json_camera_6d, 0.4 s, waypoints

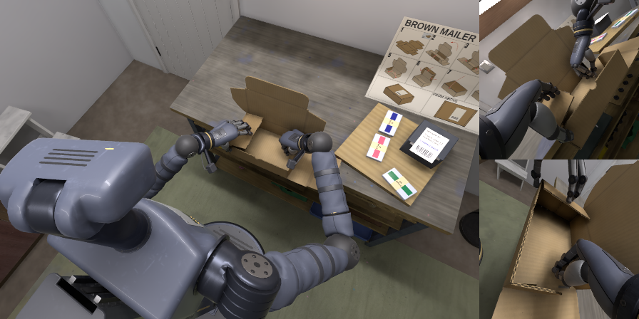R 185 -27 996, 12 41 91, -66 -65 38, 0, tips 10 41 123, 20 44 123, 4 53 125, -13 51 121, -28 52 109. L -1 -69 963, 41 14 90, -74 63 24, 85, tips 14 3 124, 21 -96 126, 4 -96 125, -13 -96 122, -28 -97 106. Base. Camera 1722, -11 -42 -90
{"right": {"position": [0.185, -0.027, 0.996], "rotation": [-0.744, 0.640, -0.191, -0.657, -0.651, 0.379], "gripper": 0.000, "thumb": [0.010, 0.041, 0.123], "index": [0.020, 0.044, 0.123], "middle": [0.004, 0.053, 0.125], "ring": [-0.013, 0.051, 0.121], "little": [-0.028, 0.052, 0.109]}, "left": {"position": [-0.001, -0.069, 0.963], "rotation": [0.538, 0.763, -0.359, -0.738, 0.632, 0.236], "gripper": 0.085, "thumb": [0.014, 0.003, 0.124], "index": [0.021, -0.096, 0.126], "middle": [0.004, -0.096, 0.125], "ring": [-0.013, -0.096, 0.122], "little": [-0.028, -0.097, 0.106]}, "base": [0.000, 0.000, 0.000]}

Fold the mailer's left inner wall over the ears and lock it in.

{"right": {"position": [0.187, -0.020, 1.011], "rotation": [-0.746, 0.633, -0.208, -0.657, -0.649, 0.383], "gripper": 0.000, "thumb": [0.016, 0.057, 0.118], "index": [0.020, 0.040, 0.122], "middle": [0.005, 0.048, 0.123], "ring": [-0.013, 0.049, 0.121], "little": [-0.028, 0.052, 0.109]}, "left": {"position": [0.002, -0.059, 0.976], "rotation": [0.450, 0.820, -0.353, -0.862, 0.502, 0.066], "gripper": 0.081, "thumb": [0.016, -0.001, 0.125], "index": [0.020, -0.097, 0.126], "middle": [0.004, -0.097, 0.125], "ring": [-0.013, -0.097, 0.122], "little": [-0.028, -0.098, 0.106]}, "base": [0.000, 0.000, 0.000]}
